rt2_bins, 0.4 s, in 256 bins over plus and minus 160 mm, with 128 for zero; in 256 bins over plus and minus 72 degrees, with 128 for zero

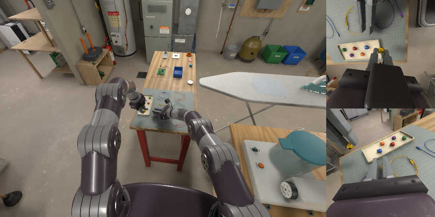R 652 147 33, 38 83 -41, 91 -42 0, 15. L 608 222 81, 14 -20 -97, -92 33 -21, 18. Camera 22 11 792, 65 8 -75, 13 -99 0

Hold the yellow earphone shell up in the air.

0 128 128 118 128 128 128 214 128 128 128 128 128 128 254
